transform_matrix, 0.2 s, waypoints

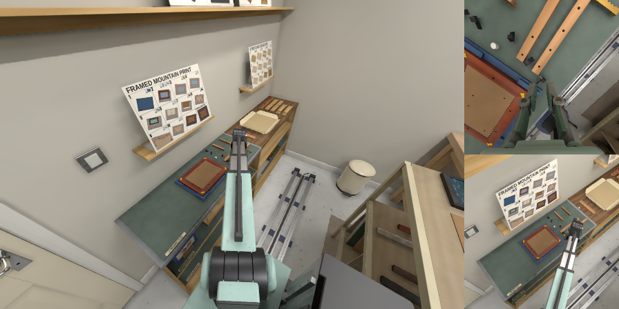R 430 -564 89, 20 -8 -98, -80 -59 -11, 18. Base. Head -56 42. Camera 1 100 841, 41 -62 -67, -83 -55 0
matrix: 0.570 -0.797 0.200 0.430 -0.800 -0.594 -0.085 -0.564 0.186 -0.112 -0.976 0.089; gripper: 0.018
base: 0.000 0.000 0.000
head: -0.985 0.734

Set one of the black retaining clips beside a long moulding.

matrix: 0.825 -0.491 0.278 0.425 -0.490 -0.868 -0.081 -0.561 0.281 -0.070 -0.957 0.079
